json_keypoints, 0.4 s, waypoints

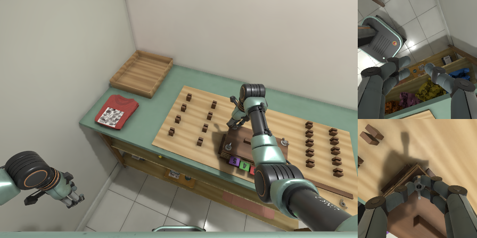R 591 -266 943, 8 -1 -100, 46 -88 5, 5, tips 0 -12 145, 12 11 147, -12 10 146. L 273 363 988, 0 0 -100, 79 61 0, 23, tips 0 21 146, 12 -19 147, -12 -20 147. Base. Head 0 54. Camera 126 1 1641, 58 0 -81, 0 -100 0
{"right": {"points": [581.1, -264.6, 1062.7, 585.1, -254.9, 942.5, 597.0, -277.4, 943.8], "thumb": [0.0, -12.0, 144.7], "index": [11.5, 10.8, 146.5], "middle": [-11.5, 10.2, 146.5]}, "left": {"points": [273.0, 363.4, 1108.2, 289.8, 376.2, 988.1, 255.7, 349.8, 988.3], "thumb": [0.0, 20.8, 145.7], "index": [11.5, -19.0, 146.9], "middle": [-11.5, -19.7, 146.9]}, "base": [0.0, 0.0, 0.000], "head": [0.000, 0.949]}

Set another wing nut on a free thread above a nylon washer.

{"right": {"points": [581.2, -264.7, 1061.3, 583.7, -252.1, 940.9, 598.7, -280.7, 942.6], "thumb": [0.0, -16.3, 144.9], "index": [11.5, 14.5, 146.6], "middle": [-11.5, 14.1, 146.5]}, "left": {"points": [273.0, 363.5, 1108.2, 289.8, 376.3, 988.1, 255.7, 349.9, 988.3], "thumb": [0.0, 20.5, 145.7], "index": [11.5, -19.1, 146.9], "middle": [-11.5, -19.6, 147.0]}}
